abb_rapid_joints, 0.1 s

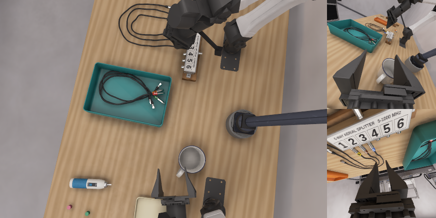R joints 24 -33 137 47 103 27, 264 -230 895, 53 -1 -85, 10 99 5, 22. L joints -26 3 151 80 17 43, 224 189 946, 22 -96 -17, -96 -24 14, 75. Camera 256 123 1628, 3 -16 -99, -99 -16 -1
T_ROB_R: MoveAbsJ [24.2,-33.0,136.7,46.7,103.2,26.9], vmax, fine, tool0;
T_ROB_R: g_MoveTo 22.2;
T_ROB_L: MoveAbsJ [-26.3,2.6,151.4,80.3,16.7,42.6], vmax, fine, tool0;
T_ROB_L: g_MoveTo 75.0;

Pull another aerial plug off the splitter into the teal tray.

T_ROB_R: MoveAbsJ [19.6,-35.9,141.8,45.6,100.6,19.8], vmax, fine, tool0;
T_ROB_R: g_MoveTo 21.8;
